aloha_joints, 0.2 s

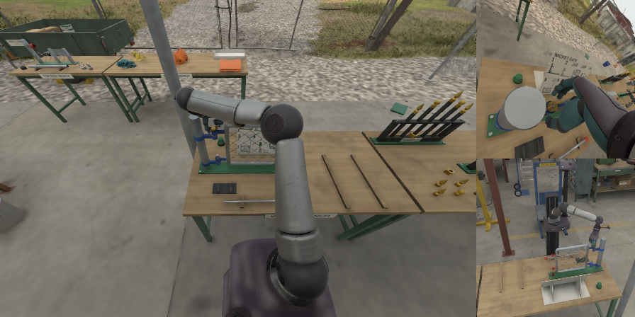R joints -11 50 49 62 107 -83 -85, 632 274 1115, 0 0 -100, 80 -59 0, 49, tips 14 16 124, 24 79 125, 6 80 125, -10 40 62, -21 39 57. Torso joints 731. Base. Head 0 50. Camera 20 155 1612, 64 0 -77, 0 -100 0
[-0.186, 0.869, 0.859, 1.086, 1.869, -1.453, -1.487, 0.51, 0.014, 0.016, 0.124, 0.024, 0.079, 0.125, 0.006, 0.080, 0.125, -0.010, 0.040, 0.062, -0.021, 0.039, 0.057, 0.731, 0.000, 0.000, 0.000, -0.001, 0.873]

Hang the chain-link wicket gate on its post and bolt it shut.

[-0.189, 0.867, 0.861, 1.079, 1.870, -1.458, -1.493, 0.48, 0.015, 0.016, 0.124, 0.024, 0.077, 0.125, 0.006, 0.078, 0.125, -0.010, 0.040, 0.064, -0.021, 0.039, 0.058, 0.731, 0.000, 0.000, 0.000, 0.001, 0.874]
